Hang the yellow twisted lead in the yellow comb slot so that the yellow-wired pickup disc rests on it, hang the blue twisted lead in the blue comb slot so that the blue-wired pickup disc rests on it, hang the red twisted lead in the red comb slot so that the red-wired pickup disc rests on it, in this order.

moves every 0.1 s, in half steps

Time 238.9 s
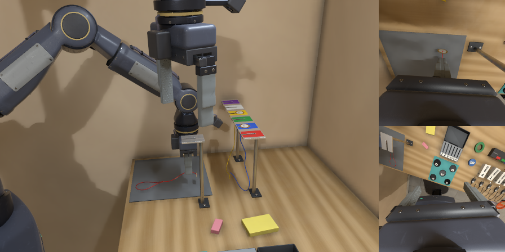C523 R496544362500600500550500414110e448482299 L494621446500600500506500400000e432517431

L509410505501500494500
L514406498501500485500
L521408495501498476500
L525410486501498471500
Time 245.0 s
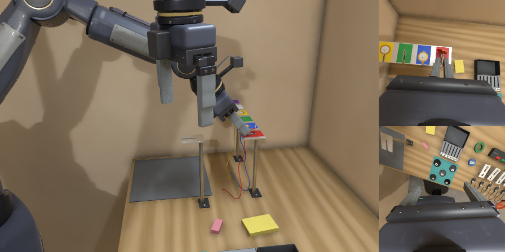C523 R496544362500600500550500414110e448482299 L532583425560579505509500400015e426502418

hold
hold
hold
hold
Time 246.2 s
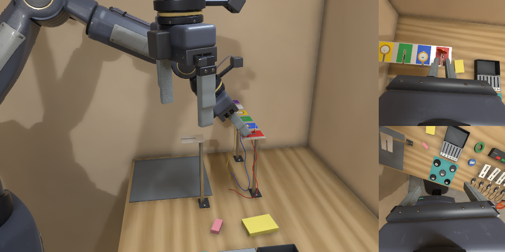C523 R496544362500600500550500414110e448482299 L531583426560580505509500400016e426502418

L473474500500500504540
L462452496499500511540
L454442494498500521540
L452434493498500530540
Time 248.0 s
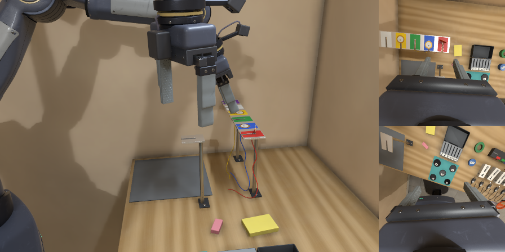C523 R496544362500600500550500414110e448482299 L524566425537593503509500400056e424499416

L556524505501500489497
L555522506501500489500
L549520505502500492497
L545518505501500494500
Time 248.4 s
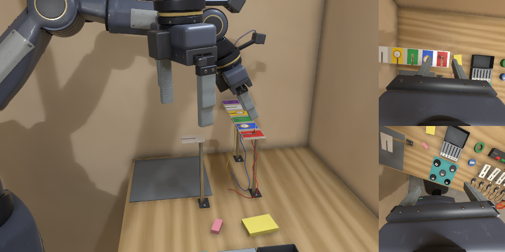C523 R496544362500600500550500414110e448482299 L536571426542590504509500400051e432507416

L541516503500500496497
L535514502
L524518501500500500497
L511520501
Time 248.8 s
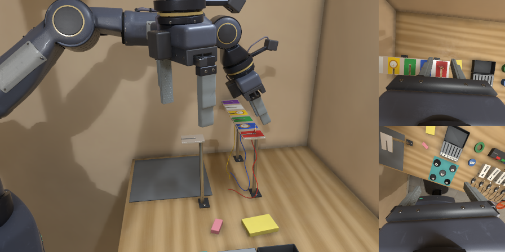C523 R496544362500600500550500414110e448482299 L543575427543590504509500400045e439514415

L497518501500500500497
L489514499
L485508499501500498497
L481504497
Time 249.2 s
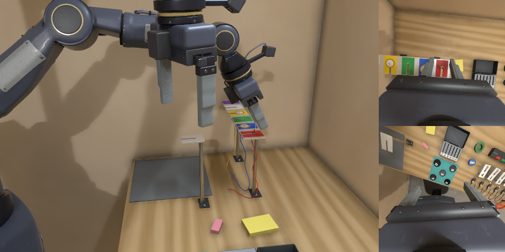C523 R496544362500600500550500414110e448482299 L541578427543590504509500400039e438514416

L480500499500500500497
L480500499
L480502499500500500497
L483504498
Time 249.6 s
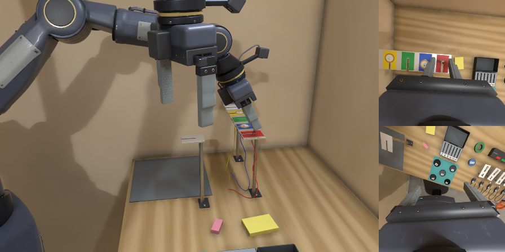C523 R496544362500600500550500414110e448482299 L537579427543590504509500400033e435510416

L486506497500500500497
L486508497
L489508499500500500497
L491510500
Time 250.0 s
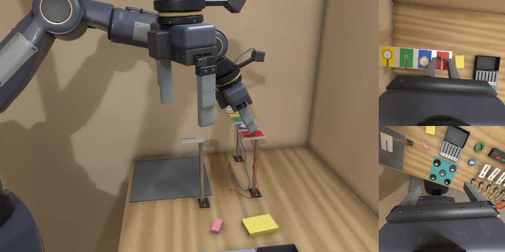C523 R496544362500600500550500414110e448482299 L535581426543590504509500400027e434509417

L494508499500500500497
hold
L498498499500500500497
hold
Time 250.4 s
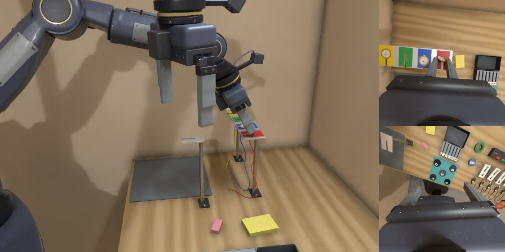C523 R496544362500600500550500414110e448482299 L535582426543590504509500400021e433509417

L498498499500500500497
hold
L498498499500500500497
hold
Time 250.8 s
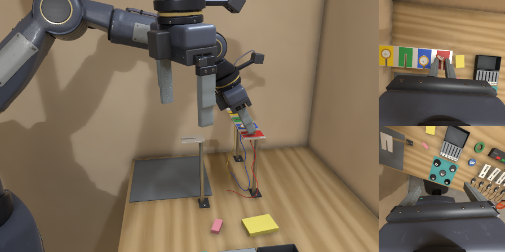C523 R496544362500600500550500414110e448482299 L535582426543590504509500400015e434509417

L497498501500500500497
hold
L496498498500500500497
hold
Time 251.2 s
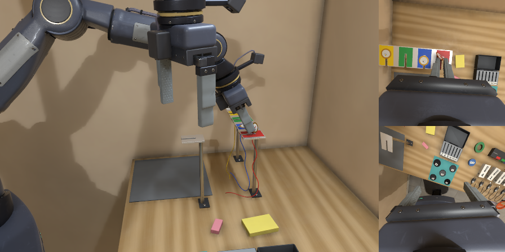C523 R496544362500600500550500414110e448482299 L535582426543590504509500400008e434509417

L498498499501500498497
hold
L497498501500500500497
hold
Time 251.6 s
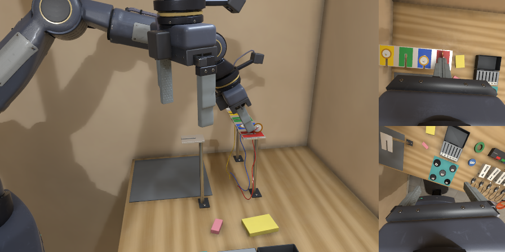C523 R496544362500600500550500414110e448482299 L535582426543590504509501400000e433508417

L498500499
hold
hold
hold
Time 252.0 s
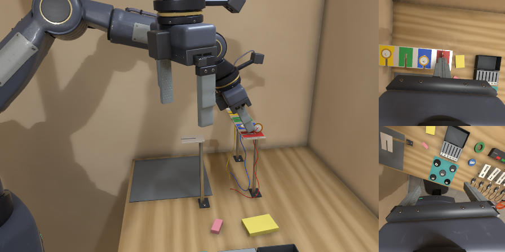C523 R496544362500600500550500414110e448482299 L535582426543590504509501400000e434509417

hold
hold
L498498499493500501500
L496498498484500501500
L496498500479500501500
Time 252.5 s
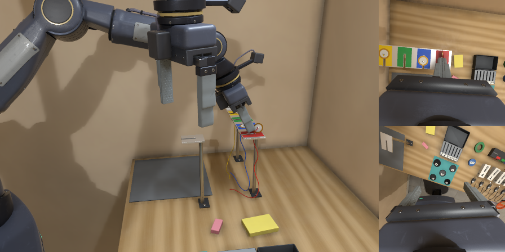C523 R496544362500600500550500414110e448482299 L535582426543590500509495401000e433510419

L496496500477500501500
L496496498472500501500
L495498497470502502500
L494498499467502503500
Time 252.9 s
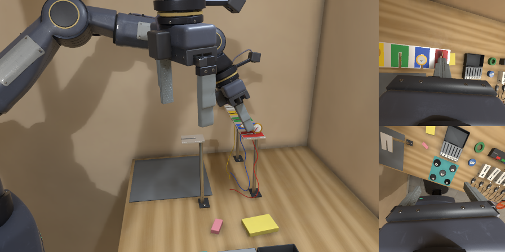C523 R496544362500600500550500414110e448482299 L534581426542589482509476403000e433514426

L495498497467502503500
L495498497465502502500
L495496497466502500500
L492496498468502501500
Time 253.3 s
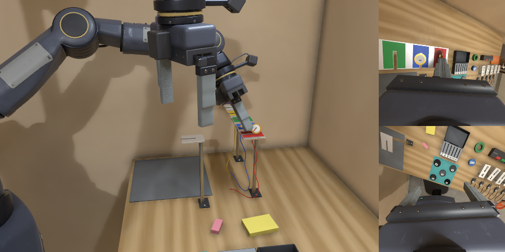C523 R496544362500600500550500414110e448482299 L533581426540582460508453412000e434521434

L493498496470502502500
L495498497472502501500
L495498497475504500500
L495498497478504500500
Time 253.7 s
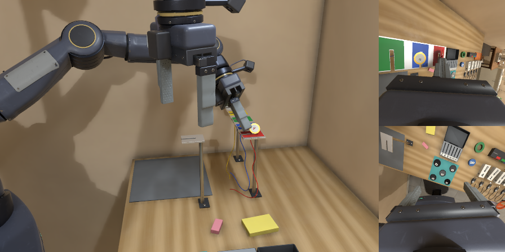C523 R496544362500600500550500414110e448482299 L533581425538572442507436424000e435529439

L496500495482502500500
hold
L496498498496500500500
hold
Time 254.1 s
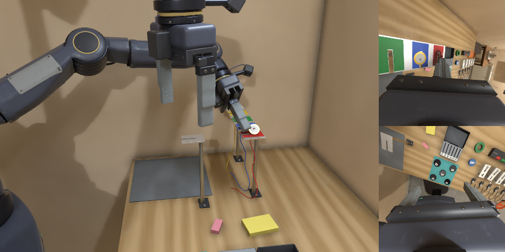C523 R496544362500600500550500414110e448482299 L532581425538567436506429430000e435532440

hold
L498498499502500501510
hold
hold
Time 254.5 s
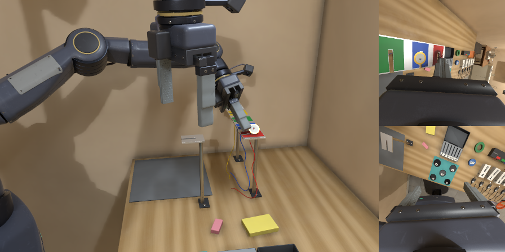C523 R496544362500600500550500414110e448482299 L532581425537567436507430429000e435532440

hold
hold
hold
hold
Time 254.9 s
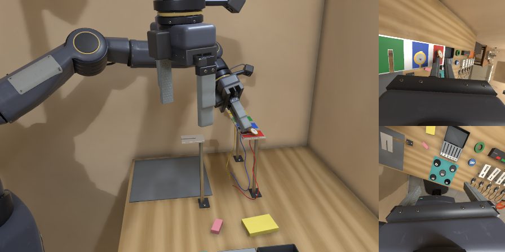C523 R496544362500600500550500414110e448482299 L532581425537568436507430429010e435532440

hold
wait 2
L489496503
L480492508
L469480511
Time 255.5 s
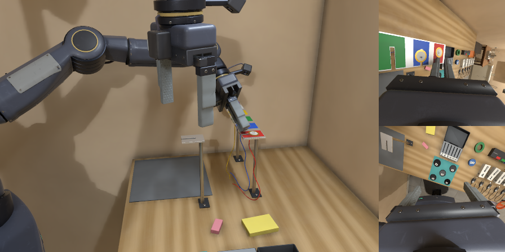C523 R496544362500600500550500414110e448482299 L531580426537568436507430429010e434530441

L463468515503500499540
L460462515513500500540
L461464514527500500540
L467468512533500501540
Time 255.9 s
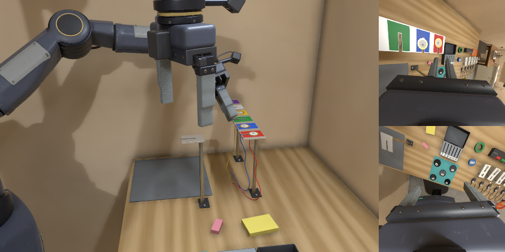C523 R495544362500600500550500414110e448482299 L523574429538573443507437423024e426520442

L471472512538500502536
L474476511538498502500
L474474511538498502500
L474474511538500502500
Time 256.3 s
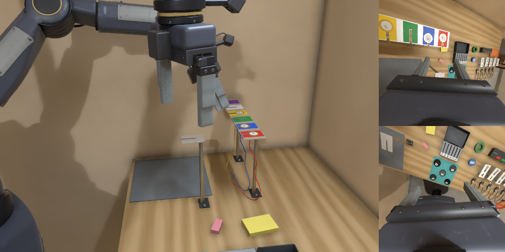C523 R496544362500600500550500414110e448482299 L517568432537586466508460409060e419507435

L477476510533500501500
L486486506520498501500
L495494502
L499500502502500501500
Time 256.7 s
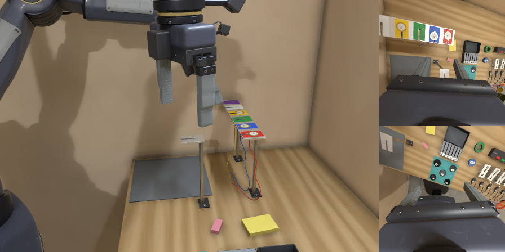C523 R495544362500600500550500414110e448482299 L514565434537591480509475404060e416501431

hold
hold
hold
hold
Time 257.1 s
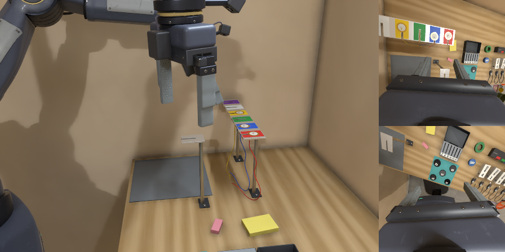C523 R496544362500600500550500414110e448482299 L515565434536591480509475403060e417502431

hold
hold
hold
hold
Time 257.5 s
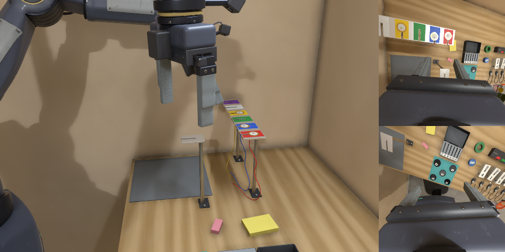C523 R496544362500600500550500414110e448482299 L515565434536591480509475403060e417502431

done
